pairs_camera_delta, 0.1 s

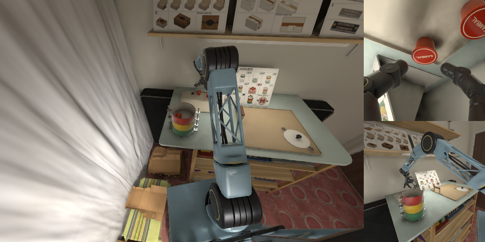R 244 -272 1088, 40 50 77, -36 -68 64, 51, tips 0 -38 176, 30 125 157, 0 36 178, -30 124 157. Base. Camera 697, 0 -67 -74

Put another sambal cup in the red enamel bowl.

position x=-1 y=+12 z=+14 grip=+5 thumb thumb_x=+0 thumb_y=-3 thumb_z=+0 index index_x=+0 index_y=+0 index_z=+0 middle middle_x=+0 middle_y=+2 middle_z=+0 ring ring_x=+0 ring_y=+0 ring_z=+0 | base forward=+0 left=+0 turn_left=+0.0
